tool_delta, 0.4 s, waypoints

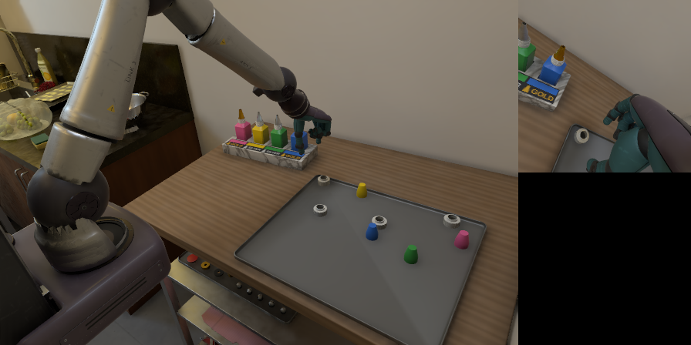R 86 476 876, 0 100 0, 72 0 70, 36, tips 15 12 124, 15 83 126, 6 44 75, -10 40 66, -21 40 59. Base. Camera 627, -6 53 85, 99 11 0

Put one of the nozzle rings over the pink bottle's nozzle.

R416431592500500495496t500501500i500498500m500500500r500500500l500500500 B500500500
